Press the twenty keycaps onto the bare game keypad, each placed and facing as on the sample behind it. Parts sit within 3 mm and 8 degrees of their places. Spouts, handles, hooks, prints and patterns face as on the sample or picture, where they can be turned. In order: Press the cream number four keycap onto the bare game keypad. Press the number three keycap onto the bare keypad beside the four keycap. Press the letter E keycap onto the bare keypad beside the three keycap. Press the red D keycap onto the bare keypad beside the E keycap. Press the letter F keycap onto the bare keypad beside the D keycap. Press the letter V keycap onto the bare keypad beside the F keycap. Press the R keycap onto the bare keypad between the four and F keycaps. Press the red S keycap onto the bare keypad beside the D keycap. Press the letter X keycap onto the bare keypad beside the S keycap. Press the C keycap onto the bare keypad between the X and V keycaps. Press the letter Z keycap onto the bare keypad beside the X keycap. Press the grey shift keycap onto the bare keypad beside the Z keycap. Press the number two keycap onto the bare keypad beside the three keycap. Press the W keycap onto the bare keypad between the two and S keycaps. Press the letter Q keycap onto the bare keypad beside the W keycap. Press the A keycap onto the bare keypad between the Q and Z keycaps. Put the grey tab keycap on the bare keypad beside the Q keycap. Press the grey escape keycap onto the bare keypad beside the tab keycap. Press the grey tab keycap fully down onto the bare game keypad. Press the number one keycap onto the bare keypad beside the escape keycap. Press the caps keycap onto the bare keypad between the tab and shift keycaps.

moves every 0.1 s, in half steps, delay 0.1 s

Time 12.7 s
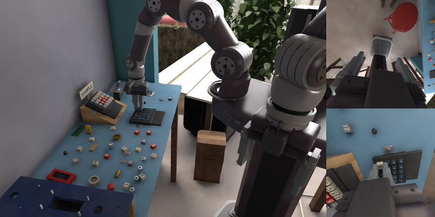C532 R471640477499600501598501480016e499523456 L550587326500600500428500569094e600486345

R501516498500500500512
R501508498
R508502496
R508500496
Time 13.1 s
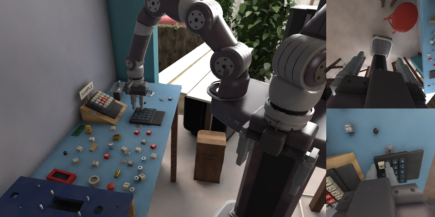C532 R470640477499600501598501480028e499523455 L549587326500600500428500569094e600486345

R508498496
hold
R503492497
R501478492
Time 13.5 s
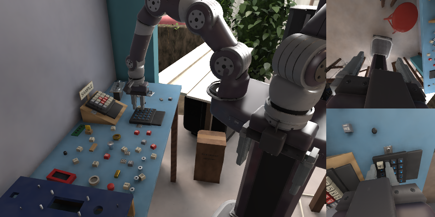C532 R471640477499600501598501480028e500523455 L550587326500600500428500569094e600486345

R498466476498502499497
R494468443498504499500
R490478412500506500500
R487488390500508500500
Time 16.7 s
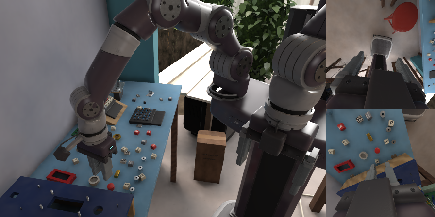C532 R455621361499600500588500452028e499517385 L550587326500600500428500569094e600486345

R502488505
R503500503
hold
hold
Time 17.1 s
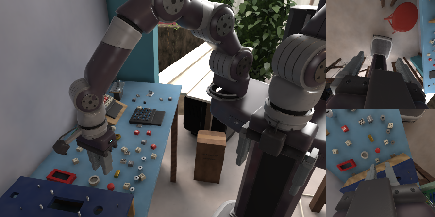C532 R456619362500600500588500452028e500514387 L549587326500600500428500569094e600486345

R502498501
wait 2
R498480499500498500500
R494458498500494500500
R485442495500488500500
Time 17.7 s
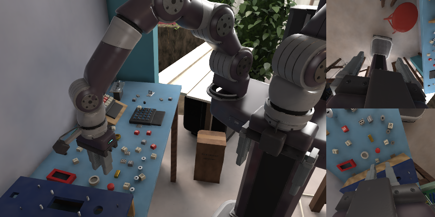C532 R455617362500600500588500452028e501513387 L549587326500600500428500569094e600486345

R475442492500484500500
R474462491500486500500
R479488493500488500500
R489500496500492500500
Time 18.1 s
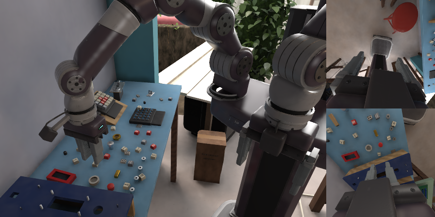C532 R451607360500600500592500461028e501511388 L550587326500600500428500569094e600486345

hold
hold
hold
hold
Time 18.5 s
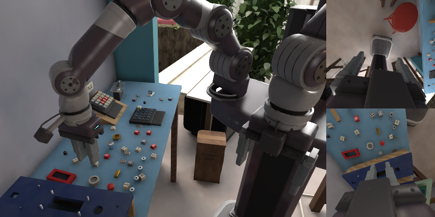C532 R449607360500600500593500464028e500512388 L549587326500600500428500569094e600486345

R502504501
R502516501
R502548501
R503580503
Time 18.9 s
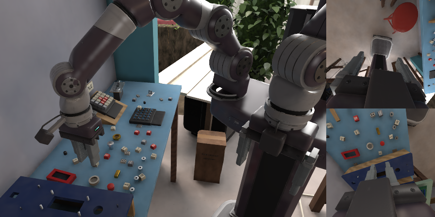C532 R449609360500600500593500464028e500513387 L550587326500600500428500569094e600486345

R502600505
R503604503
R504580501
R502548501
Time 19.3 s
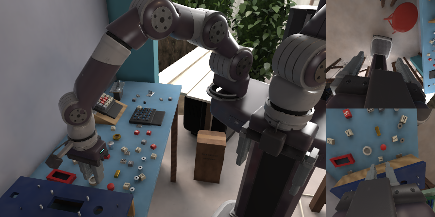C532 R449629360501600500593499464028e494524384 L549587326500600500428500569094e600486345

R502522501
hold
hold
hold
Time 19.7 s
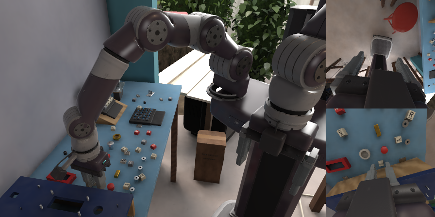C532 R449636360500600500593500464028e492529383 L550587326500600500428500569094e600486345

R502518501
R504538501
R504528501
R502508501
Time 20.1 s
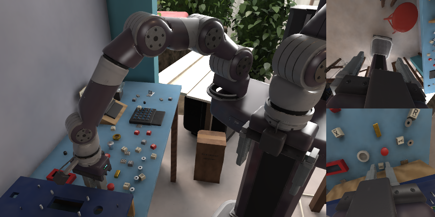C532 R449641360501600500593500464028e491532383 L550587326500600500428500569094e600486345

hold
hold
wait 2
R502500501
R502504501
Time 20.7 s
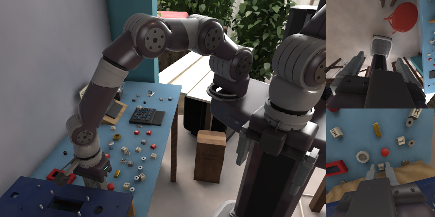C532 R449641360500600500593500464028e491532383 L550587326500600500428500569094e600486345

R502508501
R503510499
R503510499
R504510501
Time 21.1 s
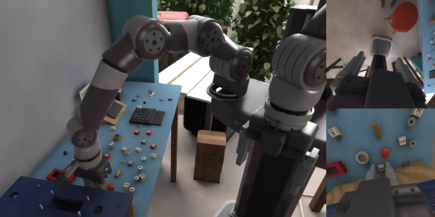C532 R449643360500600500593500464028e490534382 L550587326500600500428500569094e600486345

R504508501
R502504501
hold
hold
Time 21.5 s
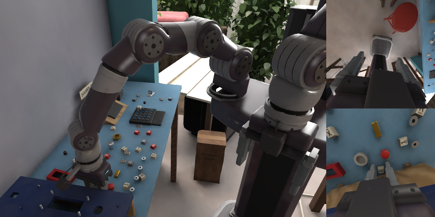C532 R449645360500600500593500464028e490535382 L550587326500600500428500569094e600486345

R502498501500500500484
hold
hold
hold
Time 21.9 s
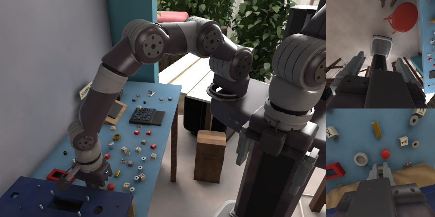C532 R449645360500600500593500464017e490536382 L550587326500600500428500569094e600486345

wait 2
R502478501
R504456501
R504440506
R507436517
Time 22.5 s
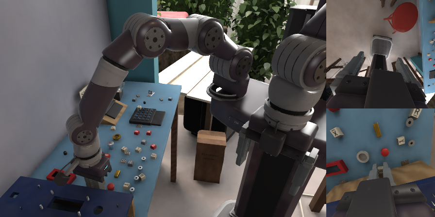C532 R449640360500600500593500464017e491532383 L549587326500600500428500569094e600486345

R511456548500498500500
R515480579500496500500
R519496606500496500500
R522498622502496501500
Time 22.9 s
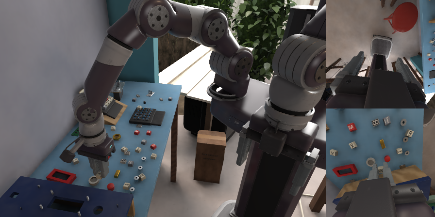C532 R451632373500600499594500466017e493522389 L550587326500600500428500569094e600486345

R524498629502494501500
R526498629503494499500
R524498627503494499500
R524498629502494501500
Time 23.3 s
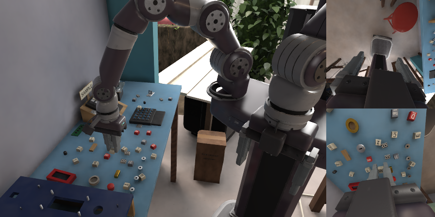C532 R456632400500600499595500470017e494516405 L550587326500600500428500569094e600486345

R523498630502494501500e499486578 Le500502500
R525500631
R526500629503496499500
R524498629502494501500
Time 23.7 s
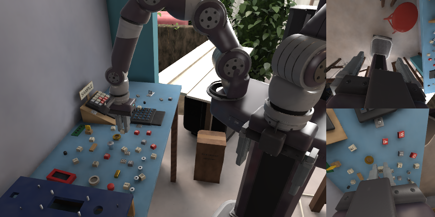C532 R461632428500600499596500473017e494513422 L549587326500600500428500569094e600486345

R524498629502494501500
R524498629502494501500
R524498629
R521500623503496499500
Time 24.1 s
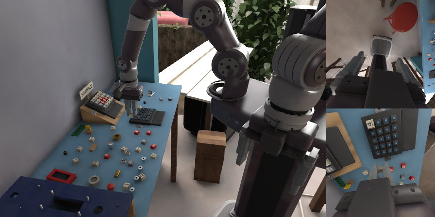C532 R467632455499600499597500477017e498514439 L550587326500600500428500569094e600486345

R518506601503496499500
R514512577502496501500
R508516545
R502516518
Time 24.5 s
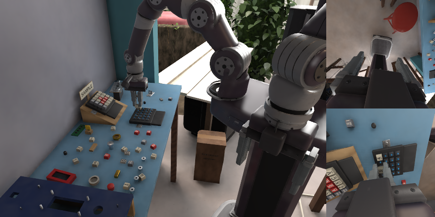C532 R470634475500600499598500480017e501517452 L550587326500600500428500569094e600486345

hold
R501502498
hold
hold
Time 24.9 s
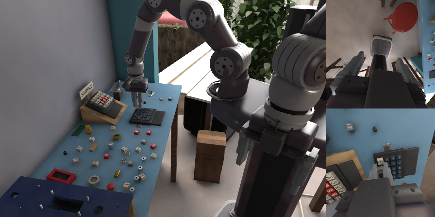C532 R470636476500600500598500480017e501519454 L550587326500600500428500569094e600486345

R503504499500500500506
R503508499500500500507
R503508499
R501506498
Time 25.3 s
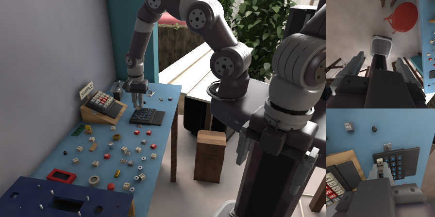C532 R471638476500600500598500480017e500520454 L550587326500600500428500569094e600486345

hold
R502498501500500500510
R502498501500500500504
hold
